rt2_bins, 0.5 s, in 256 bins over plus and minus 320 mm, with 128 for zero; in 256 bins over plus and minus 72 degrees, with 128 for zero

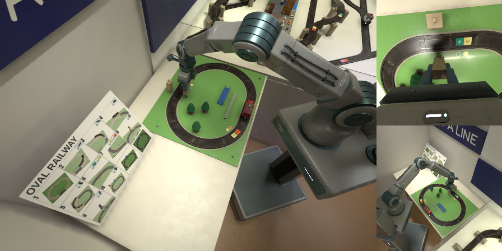R 464 -442 890, 0 0 -100, -63 -77 0, 29. Base. Camera 652 192 1617, -16 -48 -86, -96 28 2

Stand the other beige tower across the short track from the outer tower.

0 128 128 128 128 128 128 208 128 128 128
